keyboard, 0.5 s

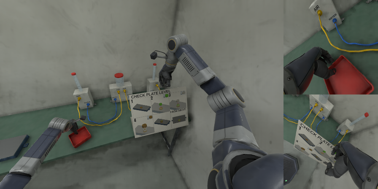R 134 325 493, 11 91 -41, -23 42 88, 17, tips 17 24 107, 17 69 107, 7 43 74, -10 40 66, -22 39 60. L -463 637 411, 0 100 0, 55 0 -84, 25, tips 15 -27 124, 21 -67 125, 5 -67 125, -13 -67 121, -27 -69 109. Base. Camera 663, 0 61 79, 100 0 0

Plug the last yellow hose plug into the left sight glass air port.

L> a4 r29 s6 i1
